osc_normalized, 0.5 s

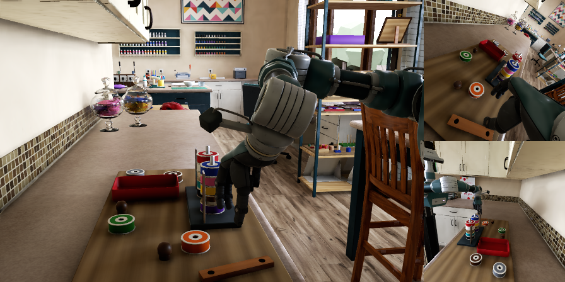R 467 151 109, 10 4 -99, 50 -87 1, 51, tips 15 13 124, 24 79 126, 6 79 126, -10 40 61, -22 40 54. Base. Camera 373 745 366, 21 -95 -22, -98 -21 0

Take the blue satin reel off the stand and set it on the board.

[0.228, -0.566, 0.401, 0.108, -0.216, -0.172, -0.42, 0.000, -0.014, 0.000, 0.000, 0.018, 0.000, 0.000, 0.019, 0.000, 0.000, -0.001, 0.013, 0.003, -0.003, 0.033, 0.000, 0.000, 0.000]
